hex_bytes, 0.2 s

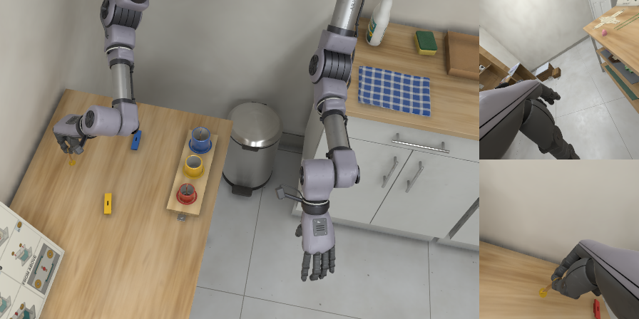R -353 1315 938, -10 100 0, -86 -8 51, 0, tips 14 40 124, 21 51 126, 5 44 67, -11 40 59, -27 38 55. L 280 1250 612, 0 100 0, -15 0 99, 96, tips 15 12 123, 26 -105 124, 5 -106 125, -16 -106 122, -40 -102 103. Base. Camera 1452, 8 81 58, 100 -10 0

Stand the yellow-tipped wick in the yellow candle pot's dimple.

7506F375F82583E4FBFFF8008008008008008008008007F47FF8087F27FF8087F2800800800800800800000800800800800800800800800800800800800800800800800800800
